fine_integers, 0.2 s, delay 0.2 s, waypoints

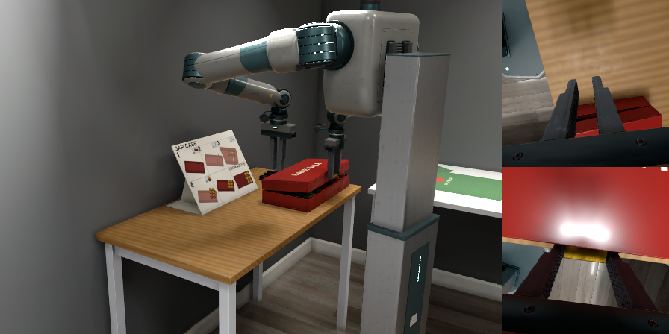R 402 -386 114, 1 0 -100, 19 -98 0, 60. L 411 -17 218, 0 0 -100, 99 17 0, 21. Base. Camera -736 1335 700, 66 -70 -26, -72 -69 1
40217,-38556,11416,31249,3013,84,5997,41112,-1728,21775,-20203,-24039,17,2061,0,0,0

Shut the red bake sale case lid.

39501,-38475,8375,31235,3050,-6,5182,41106,-1699,21773,-20228,-24078,8,2061,-29,41,-7
